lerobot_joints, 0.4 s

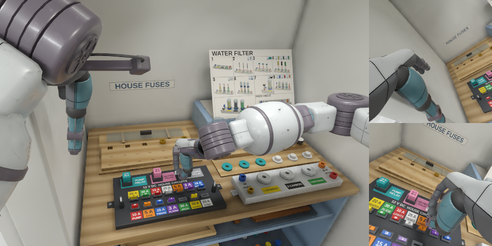R joints 106 27 -92 115 38 -87 106, 684 72 80, 8 16 -98, 98 -21 4, 0, tips 24 47 134, 29 66 136, 9 55 81. L joints 78 72 -14 134 68 -95 38, 575 359 410, 25 9 -96, -97 9 -24, 119, tips 22 14 152, 30 -130 154, 6 -130 154. Torso joints 453. Base. Camera 132 362 650, 75 -41 -52, -44 -90 7
{"right_j1.pos": 105.6, "right_j2.pos": 27.2, "right_j3.pos": -92.2, "right_j4.pos": 115.3, "right_j5.pos": 38.2, "right_j6.pos": -87.3, "right_j7.pos": 105.8, "right_grip.pos": 0, "right_thumb_x.pos": 23.5, "right_thumb_y.pos": 46.9, "right_thumb_z.pos": 133.7, "right_index_x.pos": 28.8, "right_index_y.pos": 66.4, "right_index_z.pos": 136.2, "right_middle_x.pos": 8.5, "right_middle_y.pos": 55.3, "right_middle_z.pos": 81.4, "left_j1.pos": 78.5, "left_j2.pos": 71.7, "left_j3.pos": -13.6, "left_j4.pos": 133.9, "left_j5.pos": 67.9, "left_j6.pos": -94.7, "left_j7.pos": 38.2, "left_grip.pos": 100, "left_thumb_x.pos": 21.5, "left_thumb_y.pos": 13.7, "left_thumb_z.pos": 151.9, "left_index_x.pos": 29.9, "left_index_y.pos": -129.7, "left_index_z.pos": 153.6, "left_middle_x.pos": 5.8, "left_middle_y.pos": -130.2, "left_middle_z.pos": 154.5, "t1.pos": 452.7, "forward.pos": 0.0, "left.pos": 0.0, "turn_left.pos": 0.0}

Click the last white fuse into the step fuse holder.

{"right_j1.pos": 103.8, "right_j2.pos": 33.9, "right_j3.pos": -93.9, "right_j4.pos": 126.0, "right_j5.pos": 36.0, "right_j6.pos": -90.3, "right_j7.pos": 109.6, "right_grip.pos": 0, "right_thumb_x.pos": 26.6, "right_thumb_y.pos": 60.9, "right_thumb_z.pos": 126.1, "right_index_x.pos": 30.5, "right_index_y.pos": 52.5, "right_index_z.pos": 127.2, "right_middle_x.pos": 8.5, "right_middle_y.pos": 55.2, "right_middle_z.pos": 80.1, "left_j1.pos": 78.4, "left_j2.pos": 71.7, "left_j3.pos": -13.8, "left_j4.pos": 133.9, "left_j5.pos": 67.8, "left_j6.pos": -94.7, "left_j7.pos": 38.1, "left_grip.pos": 100, "left_thumb_x.pos": 21.5, "left_thumb_y.pos": 13.7, "left_thumb_z.pos": 151.9, "left_index_x.pos": 29.9, "left_index_y.pos": -129.7, "left_index_z.pos": 153.6, "left_middle_x.pos": 5.8, "left_middle_y.pos": -130.2, "left_middle_z.pos": 154.5, "t1.pos": 453.5, "forward.pos": 0.0, "left.pos": 0.0, "turn_left.pos": 0.0}
